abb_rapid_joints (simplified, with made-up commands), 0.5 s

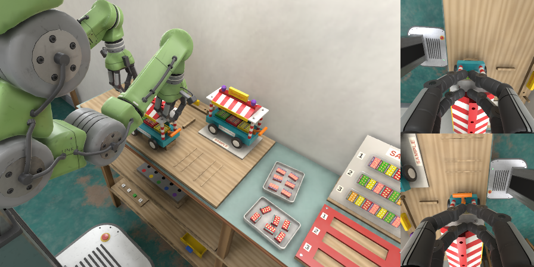R joints -12 -39 90 59 134 141 -41, 420 -91 183, -1 15 -99, -100 -3 0, 0, tips 19 -8 146, 18 5 146, -18 6 146, -18 -7 146. L joints -7 -37 81 71 70 -149 -106, 413 122 182, 1 -14 -99, 100 3 0, 0, tips 18 8 147, 18 -7 147, -18 -11 146, -18 7 147. Torso joints 799. Base. Camera -24 -585 732, 56 46 -69, 66 -75 4
T_ROB_R: MoveAbsJ [-11.7,-38.7,90.1,59.5,134.4,140.6,-41.1], v10, fine, tool0;
T_ROB_R: g_MoveTo 0.0;
T_ROB_R: Set_thumb [18.6,-7.8,145.9];
T_ROB_R: Set_index [18.4,5.3,145.8];
T_ROB_R: Set_middle [-18.4,6.0,146.3];
T_ROB_R: Set_ring [-18.4,-6.7,146.0];
T_ROB_L: MoveAbsJ [-7.1,-37.3,81.3,71.0,69.8,-149.5,-106.4], v10, fine, tool0;
T_ROB_L: g_MoveTo 0.0;
T_ROB_L: Set_thumb [18.0,8.2,146.8];
T_ROB_L: Set_index [18.4,-6.7,147.2];
T_ROB_L: Set_middle [-18.4,-11.2,146.4];
T_ROB_L: Set_ring [-18.4,7.4,147.0];
Set_torso [798.8];
Set_base [0.0,0.0,0.0];

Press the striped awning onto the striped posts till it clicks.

T_ROB_R: MoveAbsJ [-11.7,-38.1,90.0,58.9,134.4,140.7,-41.2], v10, fine, tool0;
T_ROB_R: Set_thumb [18.6,-5.6,144.9];
T_ROB_R: Set_index [18.4,2.1,144.2];
T_ROB_R: Set_middle [-18.4,1.9,144.4];
T_ROB_R: Set_ring [-18.4,-2.5,144.2];
T_ROB_L: MoveAbsJ [-7.1,-35.6,75.9,73.1,66.7,-145.7,-109.5], v50, fine, tool0;
T_ROB_L: Set_thumb [18.0,2.6,145.5];
T_ROB_L: Set_index [18.4,-0.7,144.9];
T_ROB_L: Set_middle [-18.4,-5.9,144.7];
T_ROB_L: Set_ring [-18.4,1.2,144.8];
